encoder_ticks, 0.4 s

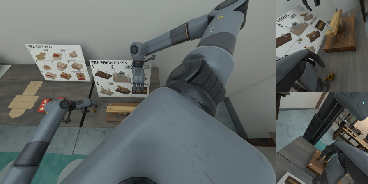R joints 33 98 -66 114 -56 71 57, 304 -288 193, -2 0 -100, -66 75 1, 58, tips 17 9 123, 27 84 125, 6 84 124, -16 84 121. L joints 33 36 -53 93 77 -60 -52, 490 37 53, -1 0 -100, 9 100 0, 26, tips 17 -17 123, 26 -76 125, 6 -44 75, -13 -40 67. Torso joints 774. Base. Head -46 62. Camera 95 -47 710, 32 -34 -88, -72 -69 0
2424,3167,1294,3340,1408,2857,2700,58,17,9,123,27,84,125,6,84,124,-16,84,121,2422,2454,1447,3102,2920,1364,1453,26,17,-17,123,26,-76,125,6,-44,75,-13,-40,67,774,0,0,2048,1521,2753

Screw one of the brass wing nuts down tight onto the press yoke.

2424,3168,1294,3340,1408,2857,2700,58,17,9,123,27,84,125,6,84,124,-16,85,121,2416,2428,1437,3046,2928,1380,1406,17,17,-23,123,26,-70,125,6,-44,75,-13,-40,67,774,0,0,2048,1523,2752
